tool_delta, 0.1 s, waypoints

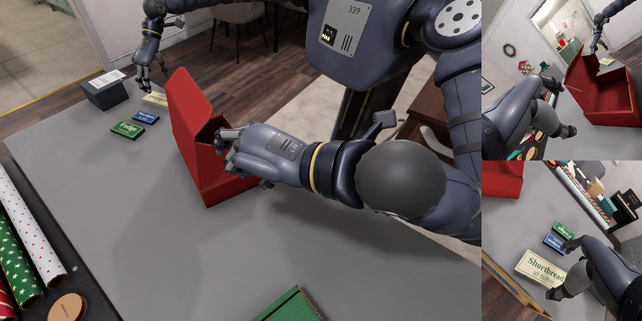R -314 439 758, 0 100 0, -45 0 -89, 87, tips 15 -4 124, 24 98 126, 6 98 126, -10 41 66, -21 39 60. L -8 306 256, -41 86 29, 72 51 -48, 75, tips 15 -1 124, 24 -92 126, 6 -91 125, -10 -40 66, -21 -39 60. Base. Camera 526, -4 75 66, 100 5 0

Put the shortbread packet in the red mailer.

R500500500500500501501t500500501i500499500m500500500r500500500l500500500 L490495496503501505501t499501500i500500500m500500500r500499500l500500500 B500500500
